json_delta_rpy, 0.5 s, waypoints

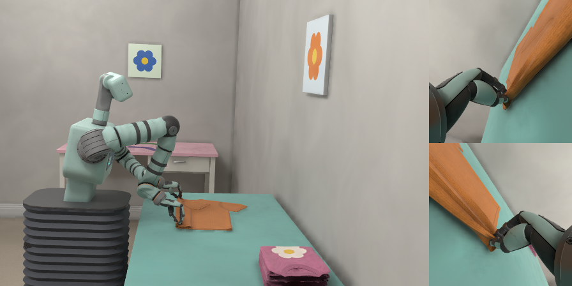R 418 -100 27, 29 -21 -93, 94 -10 32, 0, tips 17 28 105, 18 42 105, 4 37 105. L 411 328 25, 42 33 -84, -87 -10 -47, 0, tips 12 -34 105, 18 -45 105, 4 -38 106. Base. Camera 408 -2089 656, 7 99 -14, 100 -7 4

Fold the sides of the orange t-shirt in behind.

{"right": {"position": {"x": -0.1, "y": -0.1, "z": 0.0}, "rotation": {"roll": 0.0, "pitch": 0.1, "yaw": 0.0}, "grip": 0.42, "thumb": {"thumb_x": -4.2, "thumb_y": -15.5, "thumb_z": -0.1}, "index": {"index_x": -0.3, "index_y": 21.4, "index_z": 0.2}, "middle": {"middle_x": -0.5, "middle_y": 28.3, "middle_z": 0.6}}, "left": {"position": {"x": 0.3, "y": -0.4, "z": 0.4}, "rotation": {"roll": 0.0, "pitch": 0.1, "yaw": 0.0}, "grip": 0.43, "thumb": {"thumb_x": 1.1, "thumb_y": 20.4, "thumb_z": -0.4}, "index": {"index_x": -0.7, "index_y": -20.9, "index_z": 0.7}, "middle": {"middle_x": -0.1, "middle_y": -27.0, "middle_z": 0.9}}}
